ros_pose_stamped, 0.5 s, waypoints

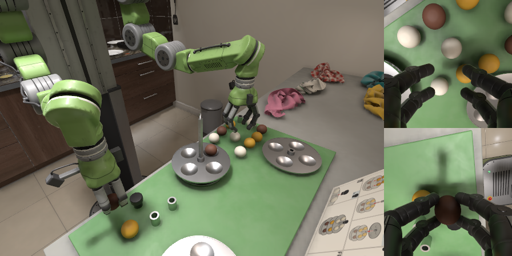R 484 -220 96, 1 -1 -100, -99 14 -1, 20, tips 18 -18 146, 18 17 146, -18 18 146, -18 -18 146. L 546 254 107, 0 -1 -100, 50 86 -1, 36, tips 19 26 147, 18 -26 146, -18 -26 146, -18 27 147. Base. Camera 852 -306 503, -59 60 -55, 73 68 -3
right_pose: {position: {x: 0.4842, y: -0.2195, z: 0.0961}, orientation: {x: 0.657, y: -0.754, z: 0.005, w: 0.001}}
right_gripper: {position: 0.0195}
right_thumb: {thumb_x: 0.0182, thumb_y: -0.0184, thumb_z: 0.1457}
right_index: {index_x: 0.0184, index_y: 0.0172, index_z: 0.1460}
right_middle: {middle_x: -0.0184, middle_y: 0.0179, middle_z: 0.1458}
right_ring: {ring_x: -0.0184, ring_y: -0.0178, ring_z: 0.1462}
left_pose: {position: {x: 0.5457, y: 0.2535, z: 0.1069}, orientation: {x: 0.261, y: 0.965, z: -0.004, w: 0.001}}
left_gripper: {position: 0.0364}
left_thumb: {thumb_x: 0.0186, thumb_y: 0.0262, thumb_z: 0.1469}
left_index: {index_x: 0.0184, index_y: -0.0262, index_z: 0.1461}
left_middle: {middle_x: -0.0184, middle_y: -0.0262, middle_z: 0.1461}
left_ring: {ring_x: -0.0184, ring_y: 0.0267, ring_z: 0.1469}
base: {forward: 0.0000, left: 0.0000, turn_left: 0.000}

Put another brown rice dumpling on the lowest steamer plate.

right_pose: {position: {x: 0.5036, y: -0.0966, z: 0.1049}, orientation: {x: 0.651, y: -0.759, z: 0.000, w: 0.001}}
right_gripper: {position: 0.0050}
right_thumb: {thumb_x: 0.0182, thumb_y: -0.0162, thumb_z: 0.1454}
right_index: {index_x: 0.0184, index_y: 0.0132, index_z: 0.1448}
right_middle: {middle_x: -0.0184, middle_y: 0.0144, middle_z: 0.1446}
right_ring: {ring_x: -0.0184, ring_y: -0.0133, ring_z: 0.1449}
left_pose: {position: {x: 0.5670, y: 0.3615, z: 0.1002}, orientation: {x: -0.040, y: 0.999, z: -0.002, w: 0.000}}
left_gripper: {position: 0.0367}
left_index: {index_x: 0.0184, index_y: -0.0263, index_z: 0.1461}
left_middle: {middle_x: -0.0184, middle_y: -0.0263, middle_z: 0.1461}
left_ring: {ring_x: -0.0184, ring_y: 0.0266, ring_z: 0.1469}
base: {forward: 0.0001, left: 0.0001, turn_left: 0.000}
